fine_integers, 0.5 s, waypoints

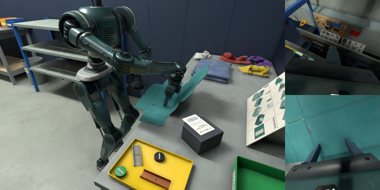R 485 -40 817, -22 -1 -98, -3 100 0, 79. L 309 21 755, 62 -34 -70, 19 94 -29, 0. Base. Camera 730 -848 1341, -39 77 -50, 89 45 0
48491,-4012,81656,451,-29237,41,7937,30945,2069,75480,1060,23967,-4463,0,0,0,0

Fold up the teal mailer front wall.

48152,-4219,80724,440,-29132,130,7970,32937,2143,80621,1059,23981,-4462,0,1,4,1
